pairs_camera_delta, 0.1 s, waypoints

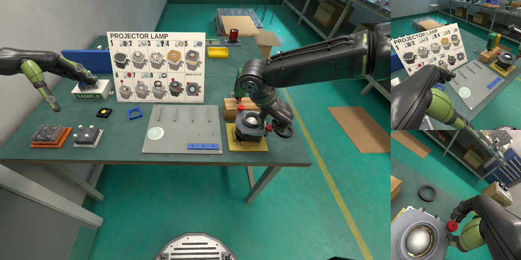R 248 -11 567, 0 63 77, 100 7 -6, 31, tips 15 24 125, 24 70 125, 7 70 125, -10 40 66, -21 40 59. L -298 -94 418, 54 67 51, -35 72 -60, 96, tips 15 12 123, 21 -106 124, 4 -106 125, -13 -107 122, -28 -104 102. Base. Head -1 51. Camera 553, 0 -63 -78

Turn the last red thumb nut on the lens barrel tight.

R: position x=+0 y=+0 z=+0 rotation rx=+0.0 ry=-9.2 rz=-11.7 grip=+1 thumb thumb_x=+0 thumb_y=+0 thumb_z=+0 index index_x=+1 index_y=+0 index_z=+0 middle middle_x=+0 middle_y=+0 middle_z=+0 ring ring_x=+0 ring_y=+0 ring_z=+0 little little_x=+0 little_y=-1 little_z=+1 | L: position x=+0 y=+0 z=+0 rotation rx=+0.0 ry=-0.6 rz=+0.4 | base forward=+0 left=+0 turn_left=-0.1 | head pan=-0.5 tilt=-0.1
